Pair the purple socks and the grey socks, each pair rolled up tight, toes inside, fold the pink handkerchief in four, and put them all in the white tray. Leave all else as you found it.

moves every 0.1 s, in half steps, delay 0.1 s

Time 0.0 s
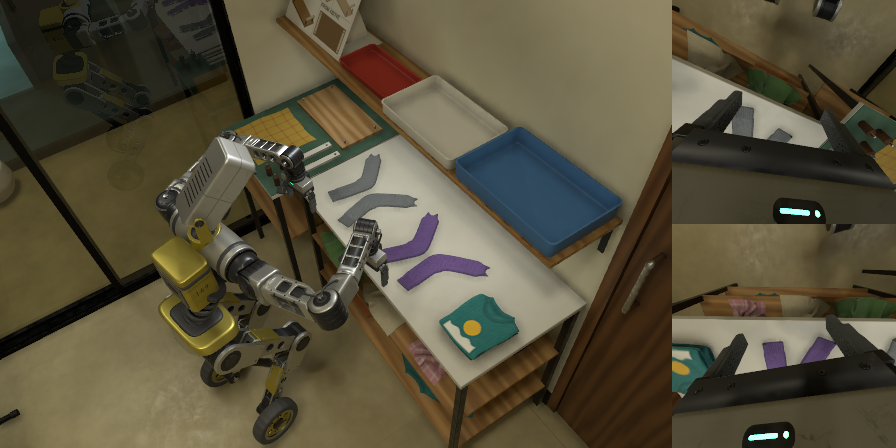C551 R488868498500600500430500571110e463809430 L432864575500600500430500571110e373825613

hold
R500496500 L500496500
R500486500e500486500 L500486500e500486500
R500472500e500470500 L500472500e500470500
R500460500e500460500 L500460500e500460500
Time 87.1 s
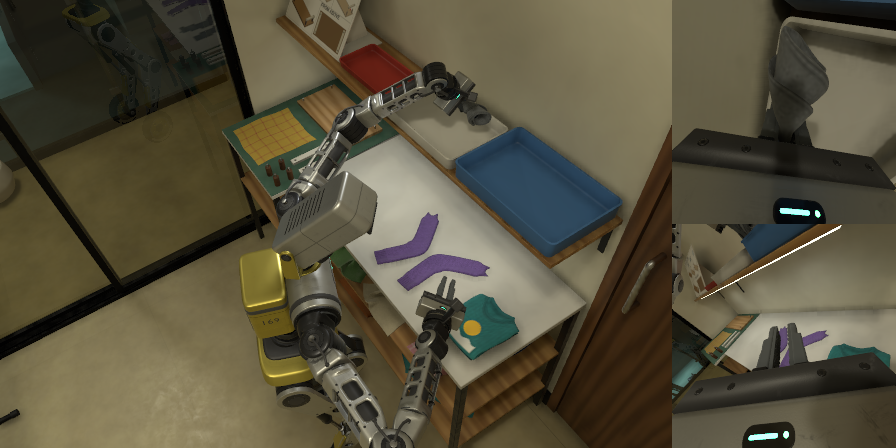C551 R541816452531517594590526466012e497794334 L574779577552580531432560459012e484773562

L511552506498500505500
L495544498497500503500e488516518
L486536493
L488526492
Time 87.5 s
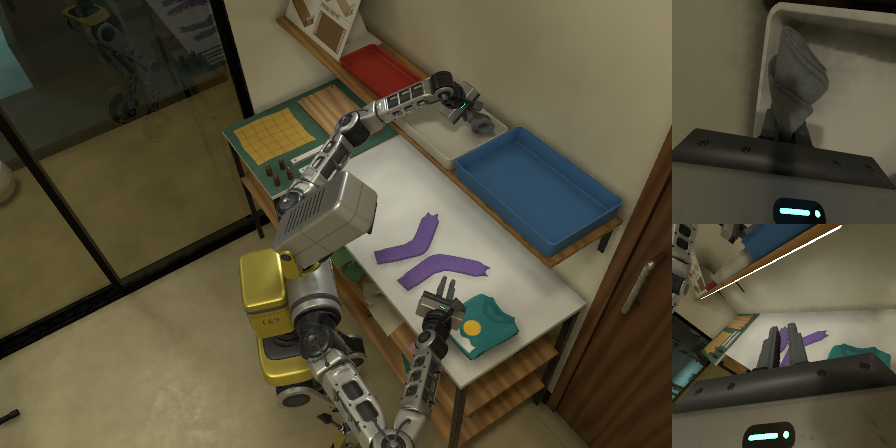C551 R541816452531517594590526466012e497794334 L574789577550582530430558458012e483777565

L491518495
hold
hold
hold
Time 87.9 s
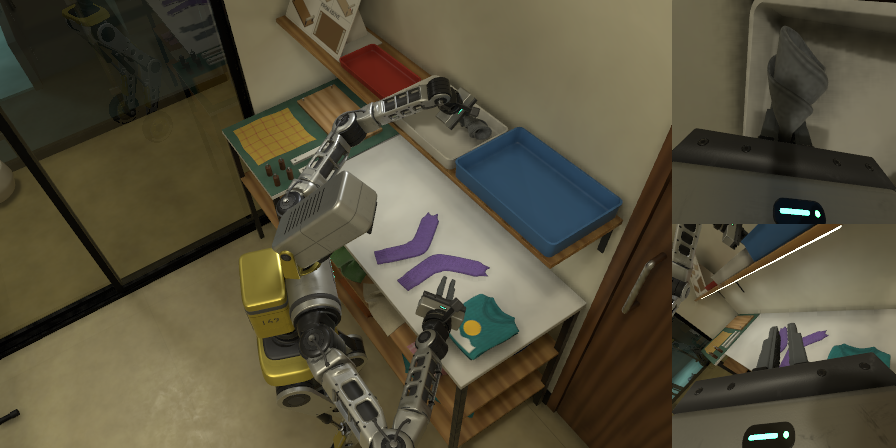C551 R541816452531517594590526466012e497794334 L573791577549582529430557458012e482778567

hold
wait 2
L500500500501500502540
L500500500501500502540
L500500500500500500530
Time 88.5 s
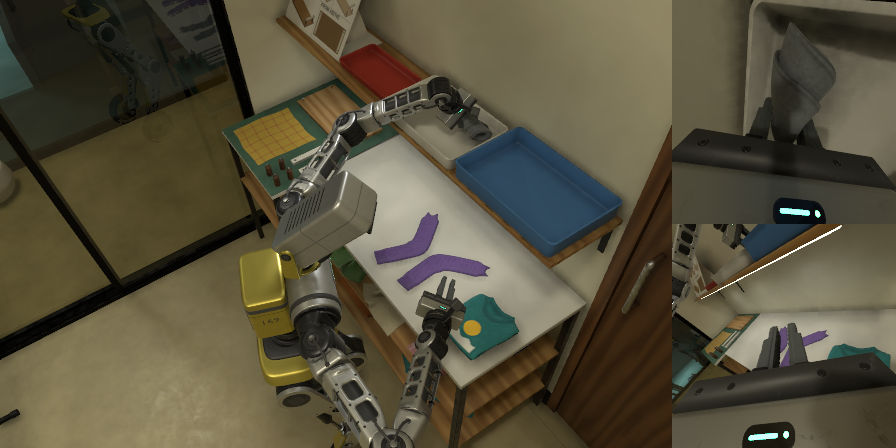C551 R541816452531517594590526466012e497794334 L573791577549582530429557458052e482778566

hold
hold
hold
hold
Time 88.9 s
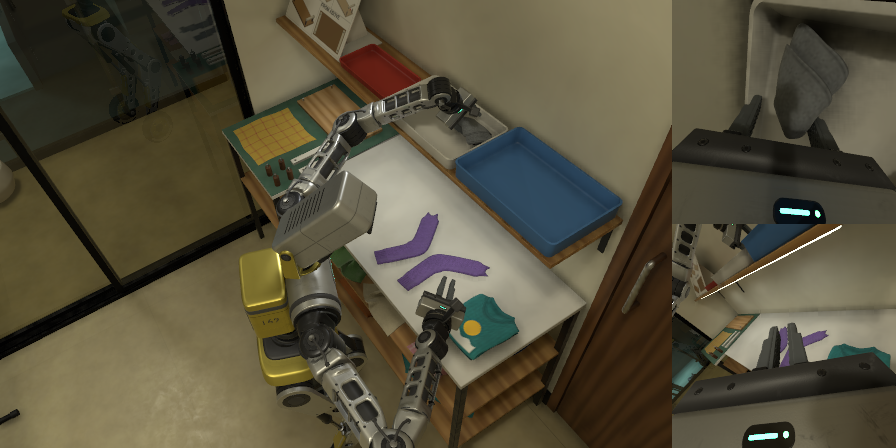C551 R541816452531517594590526466012e497794334 L573791577549582529429557458060e482778566

hold
R500500500493496479500 L498498501
R500500500479490439500 L494494507
R500500500473486414500 L486484512
R498500501470482406500 L475470519
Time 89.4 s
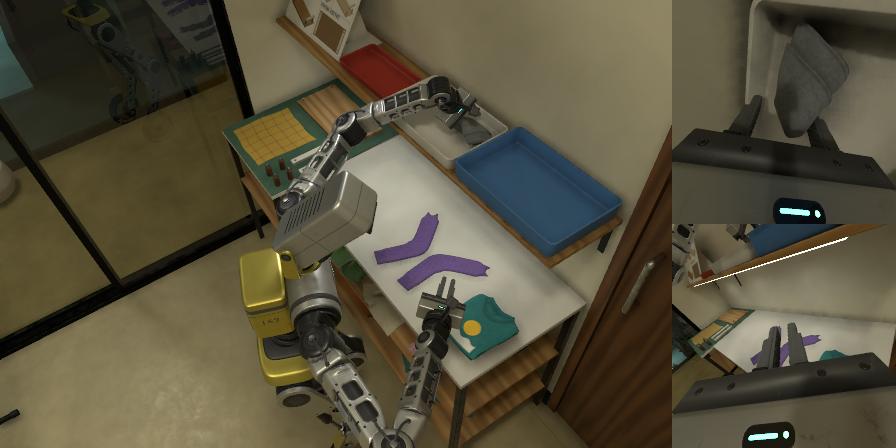C551 R541815452531517594595494470012e497794334 L572790578549582529429557458060e481778567

R500502500468482407500 L467454514501500497500
R500498500470484406500 L461438505503500497500
R500498500470484406500 L454432493503498497500
R500500500470484406500 L445438482500498496500
